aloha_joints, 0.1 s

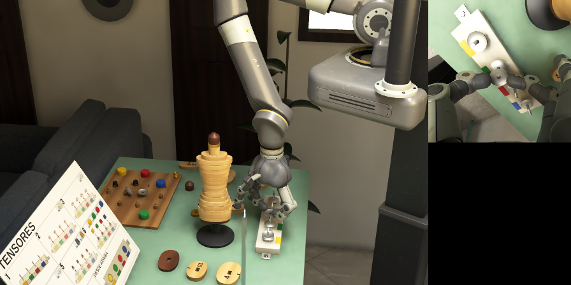R joints -21 69 17 138 41 -34 16, 238 175 66, 0 0 -100, 99 -14 -1, 22, tips 0 -25 158, 30 95 176, 0 21 160, -30 97 176. Torso joints 970. Base. Camera -520 1336 981, 56 -69 -45, -78 -63 -1
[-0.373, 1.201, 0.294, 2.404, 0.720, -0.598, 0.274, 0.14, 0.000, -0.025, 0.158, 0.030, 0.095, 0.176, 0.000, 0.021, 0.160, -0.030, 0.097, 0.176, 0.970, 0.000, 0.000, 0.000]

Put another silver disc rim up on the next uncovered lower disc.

[-0.372, 1.217, 0.292, 2.394, 0.715, -0.604, 0.277, 0.05, 0.000, -0.021, 0.156, 0.030, 0.095, 0.176, 0.000, 0.016, 0.158, -0.030, 0.097, 0.176, 0.970, 0.000, 0.000, 0.000]
